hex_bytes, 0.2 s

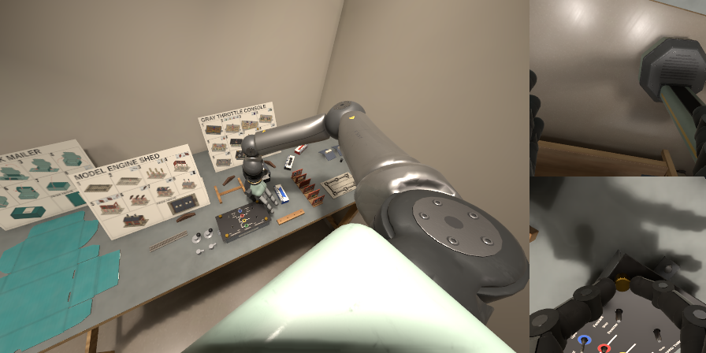R -38 685 454, 1 100 1, 89 0 -45, 11, tips 0 -11 144, 23 92 138, 0 18 146, -23 91 137. L -547 359 -134, 0 100 0, 82 0 57, 126, tips 0 76 145, 23 -74 147, 0 -74 147, -23 -74 147. Base. Head -34 49. Camera 743, 0 75 66, 100 0 0

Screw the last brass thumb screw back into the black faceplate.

7FB80580080880526EEB48008008008007F07FF800800800800800800800800800800800800000800800800800800800800800800800800800800800800800800
